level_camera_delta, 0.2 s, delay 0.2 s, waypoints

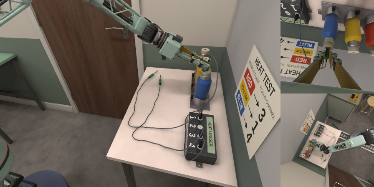R 304 464 765, 85 47 -24, 26 1 96, 16. Camera 731, -5 64 77, 100 7 0

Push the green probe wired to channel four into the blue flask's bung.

R500500500501500502510
